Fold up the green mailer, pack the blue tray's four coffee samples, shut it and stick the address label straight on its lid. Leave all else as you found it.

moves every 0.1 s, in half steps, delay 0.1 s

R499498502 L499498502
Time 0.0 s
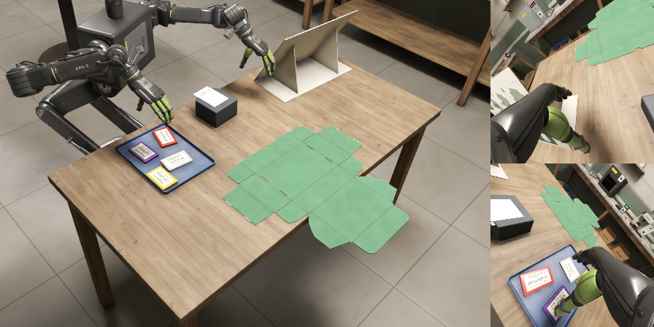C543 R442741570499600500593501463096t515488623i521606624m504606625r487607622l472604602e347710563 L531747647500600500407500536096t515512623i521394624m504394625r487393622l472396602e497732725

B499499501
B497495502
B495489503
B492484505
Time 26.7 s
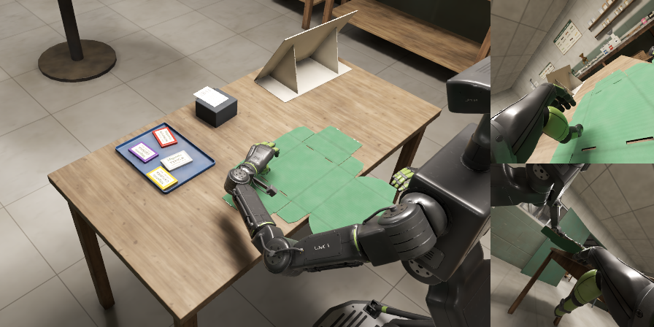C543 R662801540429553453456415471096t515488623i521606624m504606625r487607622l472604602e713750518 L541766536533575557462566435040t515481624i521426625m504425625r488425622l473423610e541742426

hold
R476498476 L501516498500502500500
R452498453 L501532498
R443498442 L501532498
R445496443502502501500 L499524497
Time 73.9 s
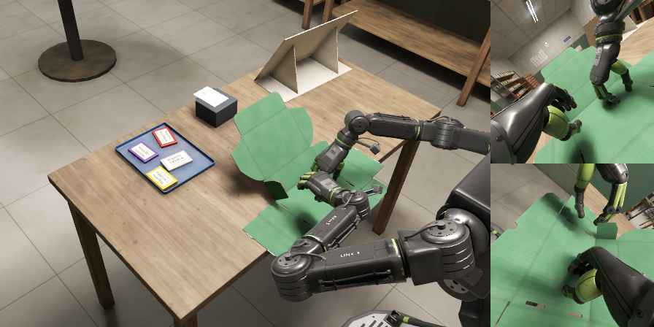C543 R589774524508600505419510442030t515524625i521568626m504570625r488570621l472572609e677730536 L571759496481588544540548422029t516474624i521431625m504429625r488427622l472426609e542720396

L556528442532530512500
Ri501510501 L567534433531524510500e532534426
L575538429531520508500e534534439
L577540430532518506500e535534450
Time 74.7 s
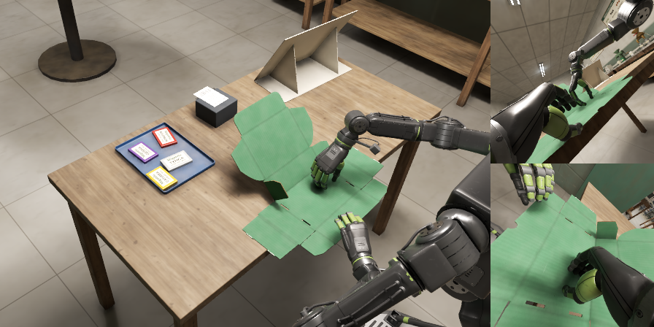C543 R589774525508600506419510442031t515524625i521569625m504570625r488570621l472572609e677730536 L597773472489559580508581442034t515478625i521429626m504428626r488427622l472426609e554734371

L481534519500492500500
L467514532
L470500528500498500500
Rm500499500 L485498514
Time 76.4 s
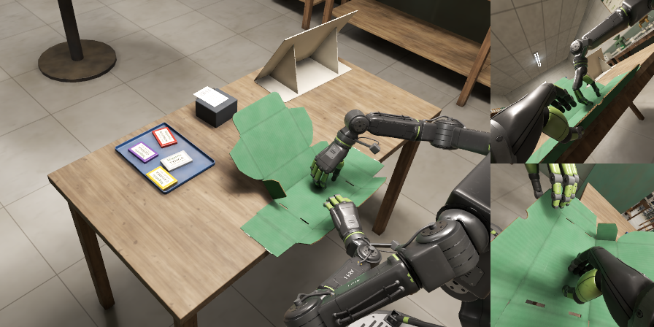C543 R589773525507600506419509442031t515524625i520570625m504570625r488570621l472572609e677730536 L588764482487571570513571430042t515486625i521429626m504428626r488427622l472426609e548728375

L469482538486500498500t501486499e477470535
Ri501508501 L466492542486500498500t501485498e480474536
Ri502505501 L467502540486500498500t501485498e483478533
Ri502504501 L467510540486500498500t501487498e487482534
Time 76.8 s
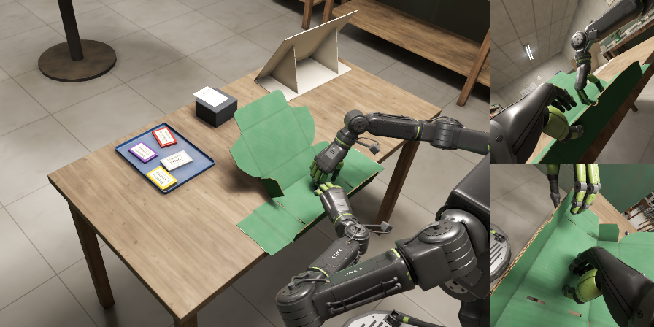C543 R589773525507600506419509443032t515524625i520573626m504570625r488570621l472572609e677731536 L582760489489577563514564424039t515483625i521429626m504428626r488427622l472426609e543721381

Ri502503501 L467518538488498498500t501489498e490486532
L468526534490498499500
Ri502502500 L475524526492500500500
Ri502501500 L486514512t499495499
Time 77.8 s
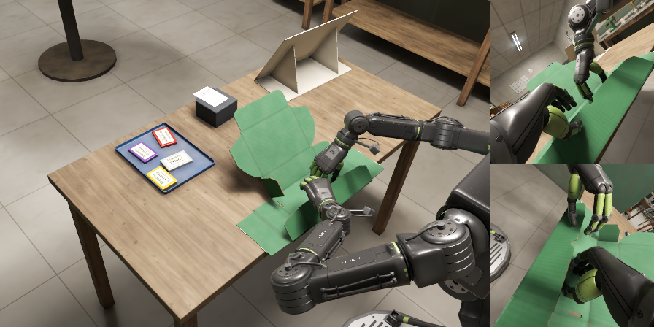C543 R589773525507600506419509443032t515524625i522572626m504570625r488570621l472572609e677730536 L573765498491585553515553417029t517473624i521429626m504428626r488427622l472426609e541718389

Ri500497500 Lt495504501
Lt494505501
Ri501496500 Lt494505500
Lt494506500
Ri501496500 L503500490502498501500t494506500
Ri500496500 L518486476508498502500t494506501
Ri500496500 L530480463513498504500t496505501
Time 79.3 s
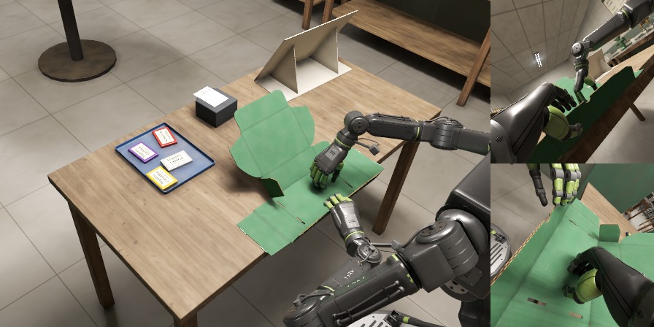C543 R589774524507600506419509442030t515524625i521568625m504570625r488570621l472572609e677731536 L589764481487569571513573432035t514479625i521429626m504428626r488427622l472426609e549728374

hold
Ri499499500
hold
Ri499500500
L506498502
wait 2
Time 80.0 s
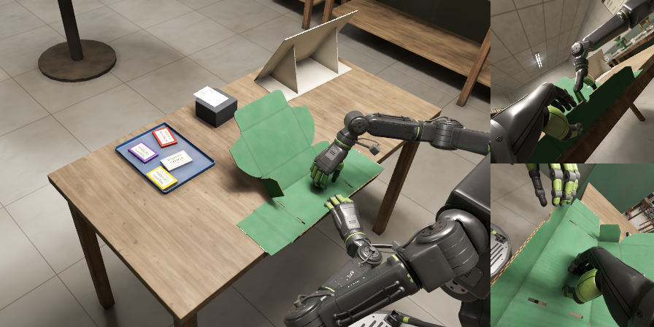C543 R589774524508600505419509442030t515524625i520568625m504570625r488570621l472572609e677731536 L589764481487569571513573432035t515479625i521429626m504428626r488427622l472426609e549729374

Ri501500500
Rm500499500
Ri501501501 L497498497500502500500t500505500i500494500m500495500r500495500l500495500
L472492481497506501500t500517500i500483500m500483500r500486500l500484499
L444488466496508501500t500524500i500476500m500480501r500477500l500479497
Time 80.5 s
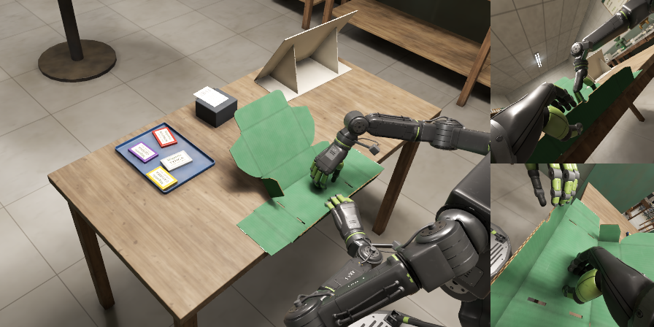C543 R589774524508600505419509442030t515524625i521569625m504569625r488570621l472572609e677731536 L589764481487569571512572432037t515480625i521427626m504427626r488426622l472424609e549728374

L430488461494508498500m500481499r500482500
L427492465494508498500m500490499r500489500
Ri499501500 L423498472494504500500l500498499e501440456
L424504480494502500500
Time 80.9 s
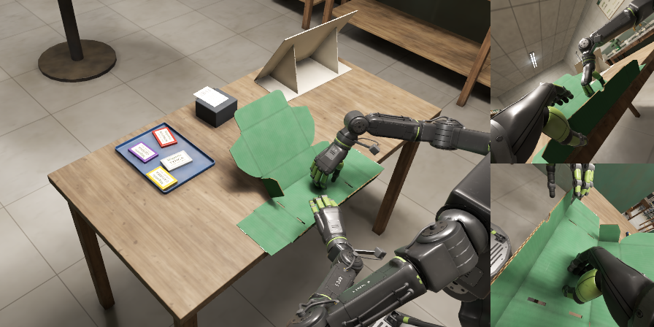C543 R589774524508600506419509442030t515524625i521568625m504569625r488570621l472572609e677731536 L575762473492572569509570429084t515503625i521404626m504404625r488404622l472404606e548714361

L435500499496498499500
Ri500502501 L447492515496496499500l500498499
L459484529496494501500
L467484538496492501500
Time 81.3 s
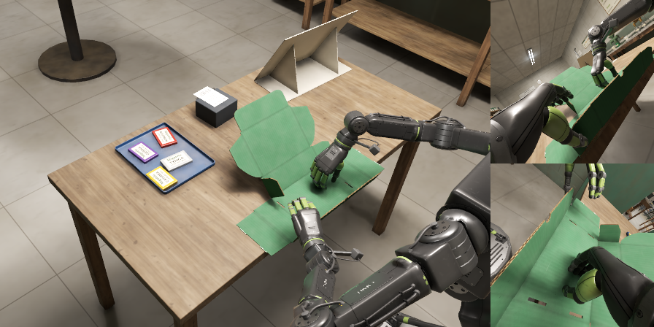C543 R589774524508600505419509442030t515524625i521568625m504569625r488570621l472572609e677731536 L560762472492575566510567426085t515504625i521403626m504404625r487402622l473405607e548708357

L474486544496488499500
L479486548494486498500
L490486551492486500500t499498500
L500488554492484500500t499497500e476502564
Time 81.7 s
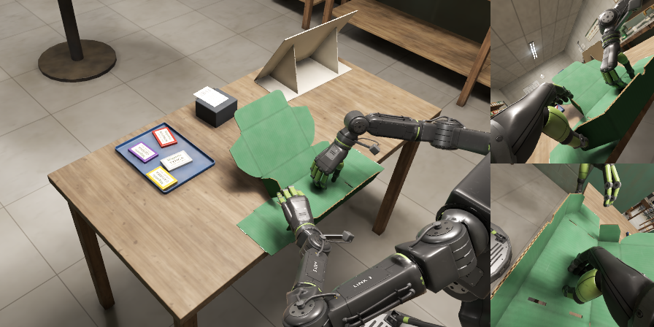C543 R589774524508600505419509442030t515524625i521569625m504569625r488570621l472572609e677730536 L553760481488577563516564425087t516505624i521403626m504403625r487402622l473404607e544709364

Ri500503501 L513490552492484500500e478504569
L524492550492484498500t500496500e484508577
L536494545489484496500
L542496538485484495500
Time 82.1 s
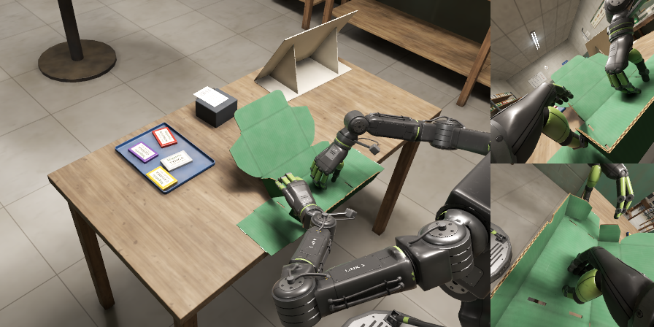C543 R589774524508600505419509442030t515524625i521568626m504569625r488570621l472572609e677731536 L554758492482581556526559424085t514504624i521403626m504403625r487402622l473404607e540710379

Ri500504500 L550502526483486495500
L553506517483488493500
L555510507485490493500
L553514498487494496500t502500501
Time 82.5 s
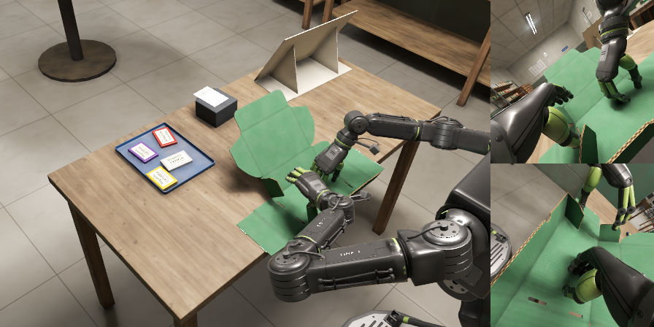C543 R589774524508600505419509442030t515524625i521569625m504569625r488570621l472572609e677731536 L564759498480587544537548421083t514502624i521403626m504403625r488402622l473404606e539713395

Ri500503501 L552520489489496496500e508516536
L544520487t502501500e507516525
L528512490499500497500t502502500
hold
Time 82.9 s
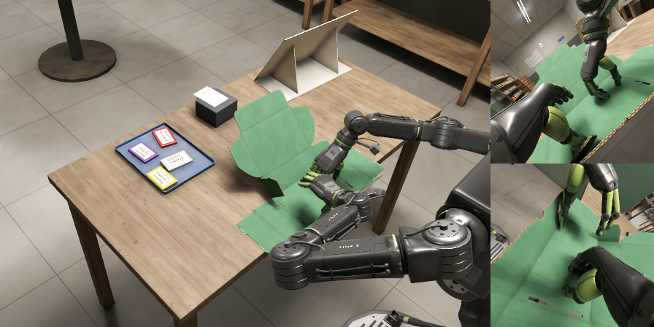C543 R589774524508600505419509442030t515524625i521570625m504569625r488570621l472572609e677731536 L575763496481591537541541419082t515501625i521403626m504403625r488402622l473404606e541716403

Lt502503500
Lt502504499
Ri500503502 Lt501504499
R504500501t500494500i500509501m500507500r500506500l500506500 L500496500t500498499i500505500m500506500r500504499l500506502
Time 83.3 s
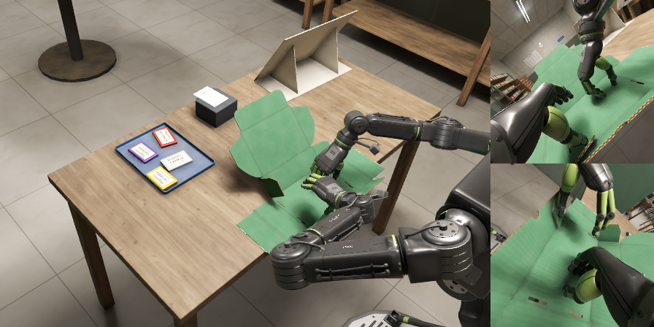C543 R589774524508600505419509442030t515524625i521569625m504569625r488570621l472572609e677731536 L576763496482591537541541418083t515501625i521403626m504403625r488402622l473404606e541717403

R504466501t500482500i500524500m500517500r500514501l500518500e498478512 L499472504t500489500i500511500m500512500r500510499l500511503
R504424501t500481500i500529499m500518501r500515501l500519499 L496446507t500488500i500511500m500512500r500511500l500513502
R506406508i500514499m500513500r500513500 L491442508497506501500t500488500i500510500m500512500r500513500l499509500
R511418518500504500500i500499500 L491454508491514501500t500490500i500511500m500512500r500512500
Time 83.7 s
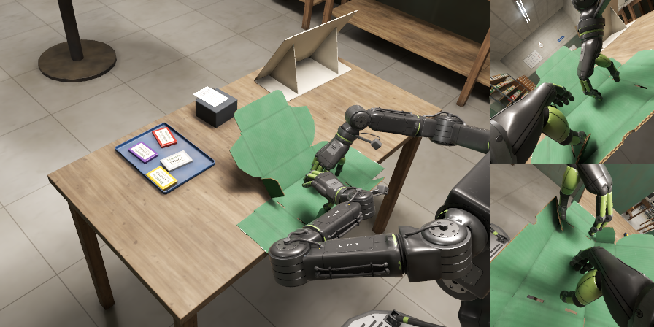C543 R589769525508599506419510442055t515513625i521586626m504580625r488580622l472585610e676727538 L575760497482591537541541418068t515495624i521411626m504412625r488410621l473415610e540714404

R517446539501524496500i500494500 L493472508480526502500t500490500i500511500m500512500r500512500l499508499
R526472558500546492500i500496500 L494488505470538503500t500490500i500512500m500505500r500511500l500503500e483430493
R534494578499558491500 L484488499468542509500t500492500i500506500m500505500r500505500l500504500e486420491
R538506587500558492500 L470482497471542514500t500497500i500504500r500503500l500503500e491428489
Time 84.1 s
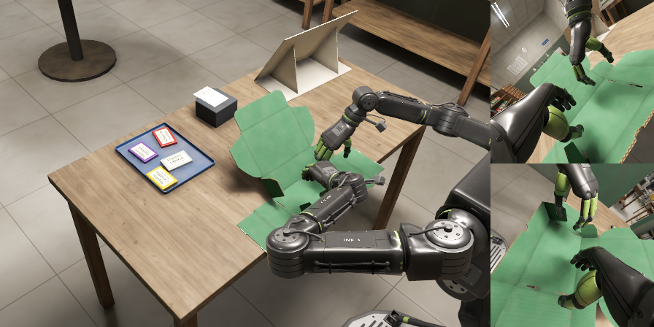C543 R593754533512599505410513457071t515504625i521590625m504589625r488589622l472592608e679721542 L573752498486596526524529407038t515481625i521427626m504427625r488427622l472425609e537703403

R541512590500558492500 L454482500476540516500t500501500m500501500e495438488
R539510588500558492500e519494506 L448488507482540517500t500494499i500505499m500502500e498444493
R539512588501558490500e523492505 L460516513480544510500t500498500i500500499m500501500r500501500
R539512588501558490500 L482548517475548500500i500499500
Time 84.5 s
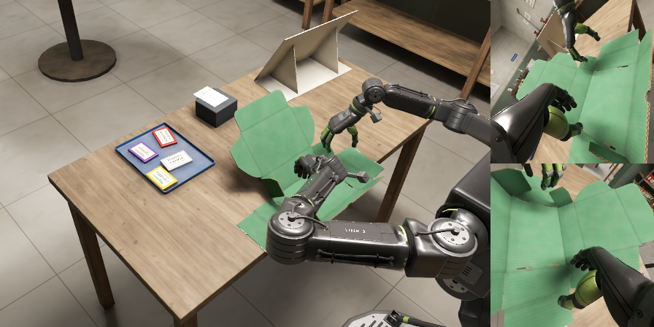C543 R601756552519598497402519500071t515504625i521590625m504589625r488589622l472592608e688719543 L563749498481597513492512401031t515477624i521432626m504430625r488430622l472428609e536688401

R541512590502558492500 L502574521475550492500
R538512587502556492500 L512588523477550486500
R520522557500544494500 L519588519476550484500
R497534522502530494500 L522578515477548486500
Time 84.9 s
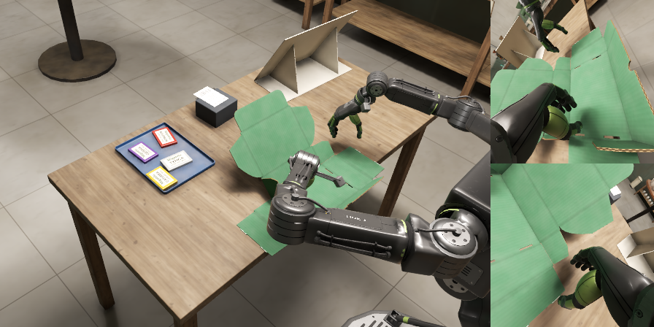C543 R610759571522597488412525541071t515504625i521590625m504589625r488589622l472592608e691717544 L562764503487599501458495410029t515475624i521430626m504431625r488430621l472428609e538688412

R475546486501514496500 L518556510488530490500
R458544462 L508534500
R451526449502500501500 L500518494500502500500
R454506452
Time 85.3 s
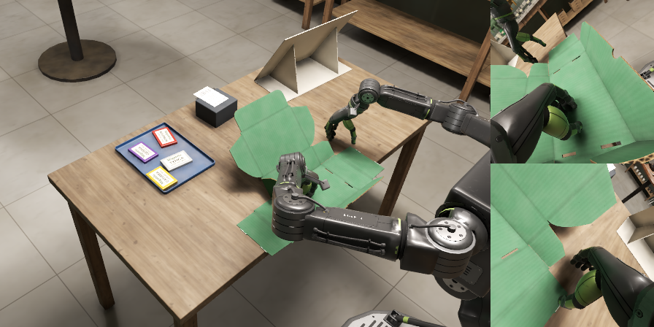C543 R605768571523596484420528553071t515504625i521590625m504589625r488589622l472592608e686721543 L566776506494600493438491422027t515475624i521434625m504432625r488430621l472428609e541699421

R471496472 Li500496501m500498501
hold
Li500495501
L499516491i500494502m499497501
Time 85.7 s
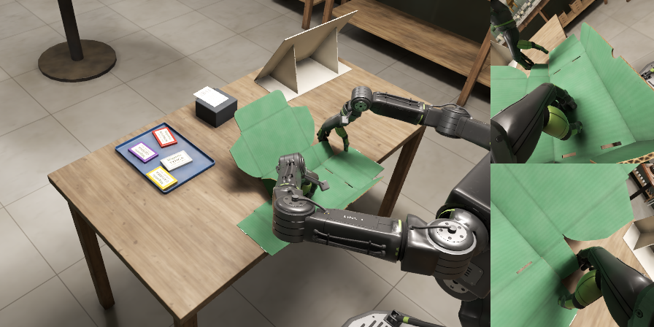C543 R599769565523596485420527553071t515504625i521590625m504589625r488589622l472592608e681722541 L566776506495600494438492422027t515475625i521434624m504432625r488430621l472428609e541699422

hold
Li499493502
R501498498 Li500492502m500496502
hold
R501498498 Li500491502
hold
R501498498 Li500491502
Li500490502
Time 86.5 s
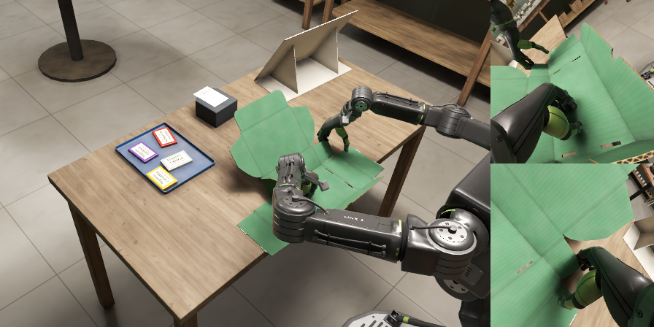C543 R599769565523596485420527553071t515504625i521590625m504589625r488589622l472592608e681722541 L565776505495600494438492422028t515475625i521433625m504431625r488430621l472428609e541699421

R505488491500502500500 L500514492
R515474479500504500500 L500512492i499489502
R522464469501506503500e531490510 L500510494
R525466462505508506500 L500510494497500503500
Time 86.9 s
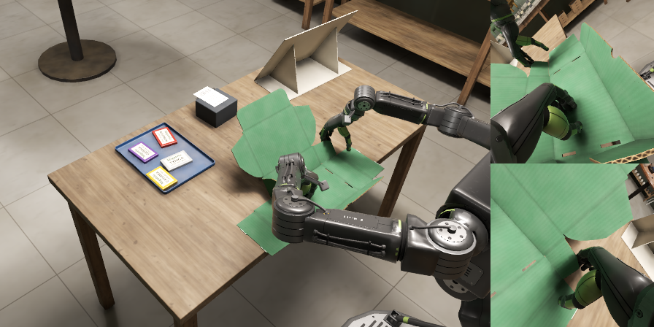C543 R601766562522596485421527555071t515504625i521590625m504589625r488589622l472592608e683722542 L565776505495600493438492422029t515475625i521432625m504430625r488430621l472428609e541699421

R522470457506512508500 Lm501498501
R515474452505512510500i500499500 Li500490501
R503476451507512511500
R493478450509514511500
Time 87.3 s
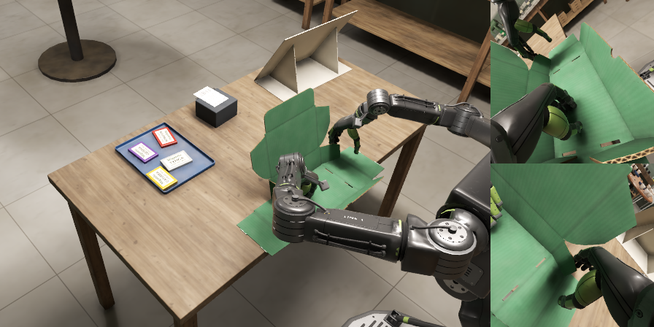C543 R605760552514598488424519563071t515504625i521590625m504589625r488589622l472592608e691722543 L565776505494600493438491422030t515475625i521431626m504429626r488430621l472428609e541699421

R483482448510514509500 Li500490501
R474486450510514509500i501498500 Lm500499501
R466492454510514509500
R461498458508512509500
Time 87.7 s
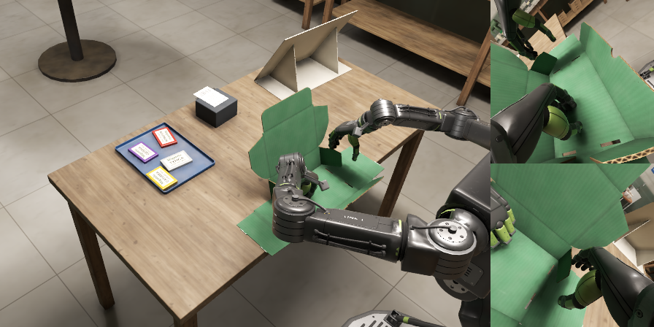C543 R601757543507600493430509571071t515504625i520589625m504589625r488589622l472592608e689725541 L565776505494600493438491422030t515475625i521430625m505429626r488430621l472428609e541699421

R457502463508512507500 Lm499500500
R455508469508512507500
R454514479505510504500e450508484
R454522488502508501500e452504485
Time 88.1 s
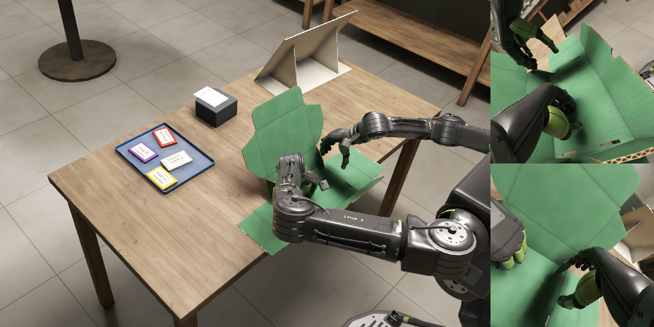C543 R591758535500600500438500578070t515504625i521588625m504589625r488589622l472592608e679728538 L565776505494600493438491422030t515475625i521430625m504430626r488430621l472428609e541699421

R453526496502506501500i501501501
R457530503 Li501492501
R469524505i500501500 Lm500501500
R487512502
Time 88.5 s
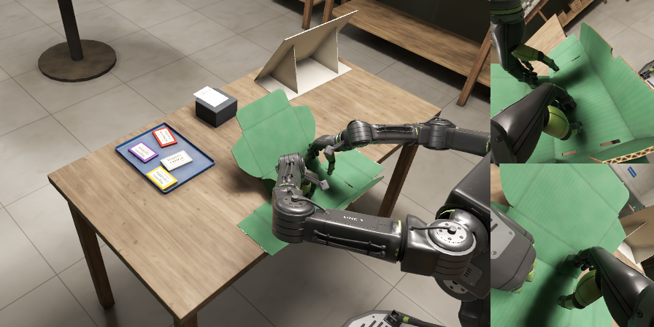C543 R581764535500600500441500581070t515504625i522589626m504589625r488589622l472592608e669730534 L565776505494600493438491422030t515475625i521430625m504430625r488430621l472428609e541699421

hold
Ri500501500
Ri500502500 Li500493501
hold
Lm501501500
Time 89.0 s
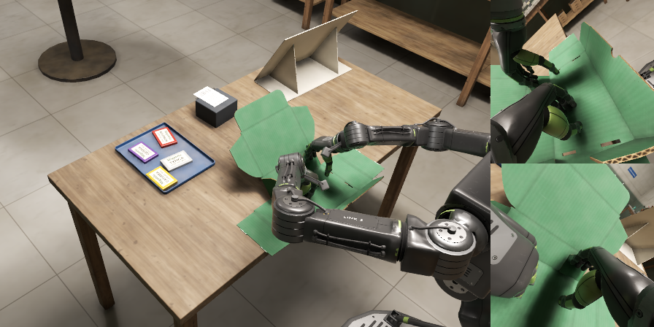C543 R580765535500600500441500581070t515504625i521589626m504589625r488589622l472592608e668730533 L565776505494600493438491422030t515475625i521430625m504430625r488430621l472428609e541699421

R503498503
hold
Ri500501499 Li500494502
Lm499499500
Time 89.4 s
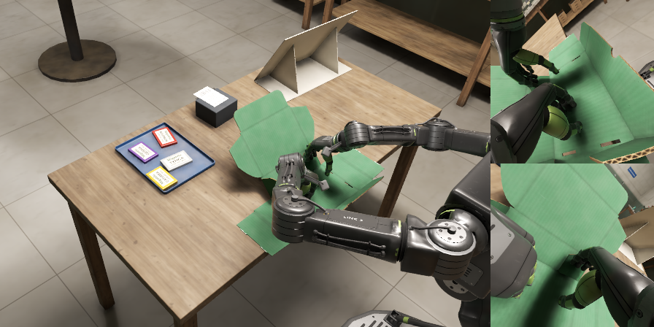C543 R580765536500600501441500581071t515504625i521589626m504589625r488589622l472592608e668730533 L565776505494600493438491422029t515475625i521430625m505431625r488430621l472428609e541699421

hold
hold
R510474488t500494500i500507500m500506500r500507500l500505498
R519448479t500493500i500510500m500507500r500508500l500506497
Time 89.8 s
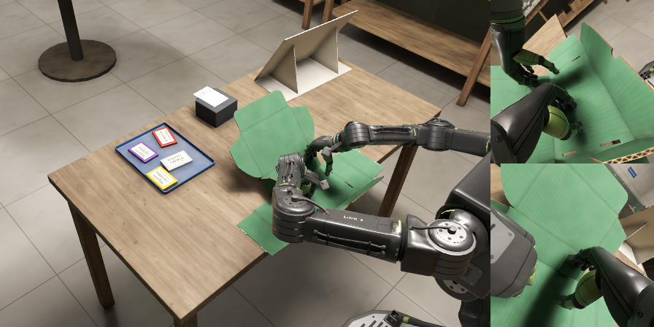C543 R580765536500600501441500581071t515504625i521589625m504589625r488589622l472592608e668730533 L565776505495600493438491422030t515475625i521430626m504430625r488430621l472428609e541699421

R524438478i500510500m500506500l500505498
R528444484499498502500i500504500
R539456496507484513500i500498501
R552468508518468522500 Li501494501
